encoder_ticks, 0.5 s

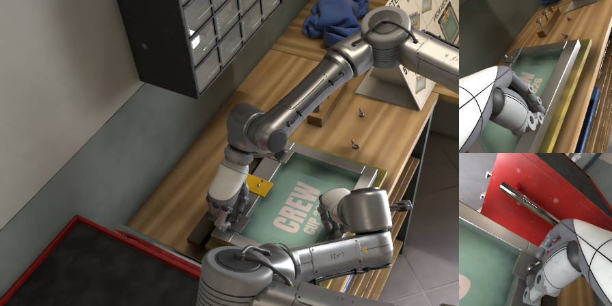R joints 85 43 -87 93 105 -39 -21, 668 -14 876, 1 0 -100, 17 99 0, 19, tips 16 26 122, 17 76 123, 7 47 80, -11 43 72. L joints 93 33 -107 136 29 -64 102, 435 -84 878, 1 -1 -100, -74 67 -1, 0, tips 18 -46 132, 24 -56 134, 6 -58 134, -11 -61 131. Torso joints 661. Base. Camera 222 631 1926, 38 -57 -73, -88 -45 -11
3013,2537,1057,3108,3243,1599,1803,19,16,26,122,17,76,123,7,47,80,-11,43,72,3110,2424,836,3592,2374,1325,3209,0,18,-46,132,24,-56,134,6,-58,134,-11,-61,131,661,0,0,2048

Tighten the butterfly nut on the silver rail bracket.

3013,2536,1058,3105,3245,1597,1801,7,17,35,122,18,67,123,7,47,80,-11,44,71,3100,2420,827,3585,2367,1324,3209,0,18,-51,131,24,-55,134,6,-58,135,-11,-62,131,660,0,0,2048
